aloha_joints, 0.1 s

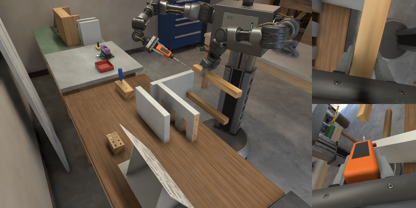R joints 110 74 -126 97 -58 68 48, 385 -383 332, -24 88 -41, 88 2 -47, 42. L joints 99 5 -99 110 -59 8 85, 396 -58 278, -12 -31 -94, -93 37 0, 38. Torso joints 808. Base. Camera 1540 463 937, -63 -50 -59, -62 79 -1
[1.730, 0.090, -1.733, 1.923, -1.034, 0.131, 1.487, 0.34, 1.915, 1.297, -2.195, 1.688, -1.006, 1.195, 0.831, 0.38, 0.808, 0.000, 0.000, 0.000]

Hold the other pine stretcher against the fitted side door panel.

[1.733, 0.087, -1.734, 1.918, -1.038, 0.136, 1.487, 0.00, 1.913, 1.294, -2.195, 1.683, -1.005, 1.200, 0.831, 0.29, 0.808, -0.045, 0.000, 0.021]
